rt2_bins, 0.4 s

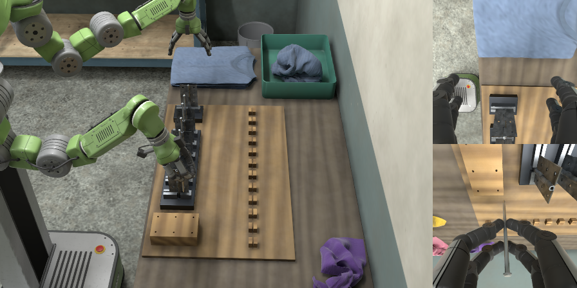R 595 -193 229, 43 0 -90, 0 100 0, 1, tips 18 -8 147, 18 9 148, -18 5 146, -18 -7 146. L 549 478 218, 0 7 -100, 100 0 0, 126, tips 19 74 146, 18 -74 147, -18 -74 146, -18 74 147. Base. Camera 751 -1300 1369, -4 73 -68, 100 5 -2

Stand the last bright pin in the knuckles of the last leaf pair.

0 110 179 147 128 128 128 255 128 128 128 128 128 128 128 128 128 128 128 128 128 128 128 128 128 128 0 128 128 128 128 128 128 128 128 128 128 128 128 128 128 128
